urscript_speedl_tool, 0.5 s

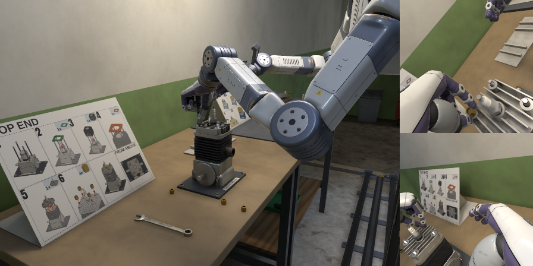R 101 217 1153, -15 57 -81, -98 0 19, 96, tips 15 -20 119, 21 114 120, 4 115 121, -13 115 118, -28 112 97. L -2 255 972, -3 100 5, 56 6 -82, 0, tips 7 -38 124, 24 -55 126, 7 -45 70, -10 -41 62, -21 -40 56. Base. Camera 469, 0 29 96, 100 0 0

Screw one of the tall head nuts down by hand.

speedl(in_tool([0.000, 0.000, 0.000, 0.00, 0.00, 0.00]), a=5) # right
rq_move(0) # right
set_thumb([0.000, 0.000, 0.000]) # right
set_index([0.000, 0.000, 0.000]) # right
set_middle([0.000, 0.000, 0.000]) # right
set_ring([0.000, 0.000, 0.000]) # right
set_little([0.000, 0.000, 0.000]) # right
speedl(in_tool([0.000, 0.000, 0.000, 0.00, 0.00, 0.00]), a=5) # left
rq_move(238) # left
set_thumb([0.013, 0.017, 0.001]) # left
set_index([-0.009, -0.016, 0.000]) # left
set_middle([0.000, 0.000, 0.000]) # left
set_ring([0.000, 0.000, 0.000]) # left
set_little([0.000, 0.000, 0.000]) # left
set_base([0.000, 0.000, 0.000])
